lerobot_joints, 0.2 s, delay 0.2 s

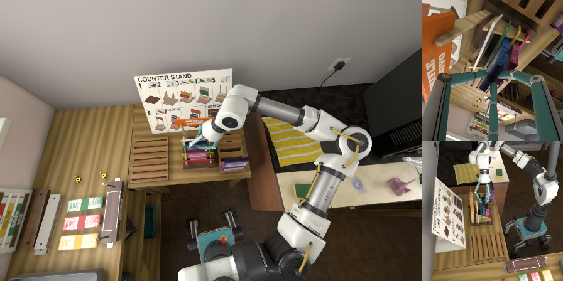R joints 131 46 -98 105 -63 70 69, 559 -14 194, 10 43 -90, -98 19 -2, 21, tips 0 -19 200, 13 10 199, -12 10 199. Torso joints 146. Camera 289 -20 889, 36 -8 -93, -23 -97 0
{"j1.pos": 131.1, "j2.pos": 45.8, "j3.pos": -97.6, "j4.pos": 105.2, "j5.pos": -63.4, "j6.pos": 70.3, "j7.pos": 68.9, "grip.pos": 12, "thumb_x.pos": 0.0, "thumb_y.pos": -18.9, "thumb_z.pos": 199.7, "index_x.pos": 12.6, "index_y.pos": 9.6, "index_z.pos": 198.8, "middle_x.pos": -12.2, "middle_y.pos": 9.5, "middle_z.pos": 199.4, "t1.pos": 146.4}

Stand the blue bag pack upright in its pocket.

{"j1.pos": 130.4, "j2.pos": 46.0, "j3.pos": -97.8, "j4.pos": 105.5, "j5.pos": -64.0, "j6.pos": 69.6, "j7.pos": 68.7, "grip.pos": 3, "thumb_x.pos": 0.0, "thumb_y.pos": -12.7, "thumb_z.pos": 198.3, "index_x.pos": 8.8, "index_y.pos": 4.6, "index_z.pos": 197.0, "middle_x.pos": -7.2, "middle_y.pos": 4.1, "middle_z.pos": 197.4, "t1.pos": 146.4}
